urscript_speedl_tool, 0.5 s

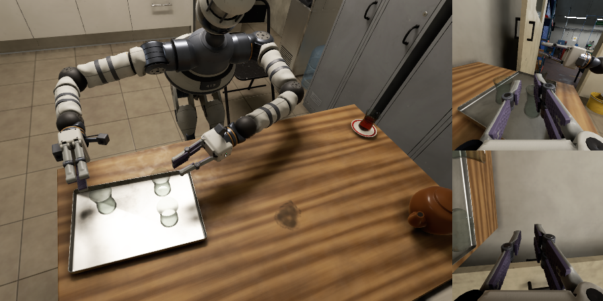R -284 537 347, 45 -12 -88, -5 -99 11, 24. L -64 588 444, -78 10 -62, -63 -14 77, 24. Camera 715, 7 75 65, 100 -10 0

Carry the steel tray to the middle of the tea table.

speedl(in_tool([-0.046, -0.015, 0.020, 0.06, -0.27, 1.04]), a=5) # right
rq_move(203) # right
speedl(in_tool([-0.007, -0.056, -0.027, 0.58, 0.16, -0.21]), a=5) # left
rq_move(205) # left
